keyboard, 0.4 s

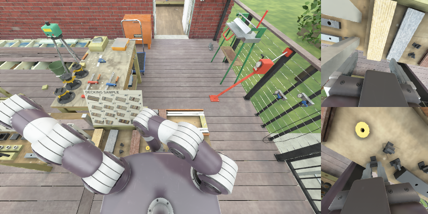R -22 900 193, 0 100 0, 70 0 71, 19. L -501 783 234, 0 100 1, 100 0 3, 94. Base. Head 0 55. Camera 926, 0 82 57, 100 0 0

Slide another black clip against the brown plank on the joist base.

R> d5 r42 w2 x19
